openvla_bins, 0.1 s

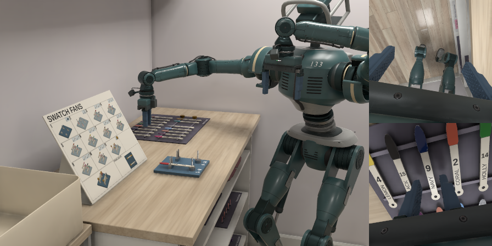R -173 0 2084, -1 96 27, 29 -25 92, 30. L 312 -97 1459, 0 96 26, -72 -19 67, 110. Base. Camera 1399, 0 -96 -26

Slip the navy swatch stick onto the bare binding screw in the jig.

128 128 128 128 128 128 69 128 128 128 128 128 128 255 128 128 128
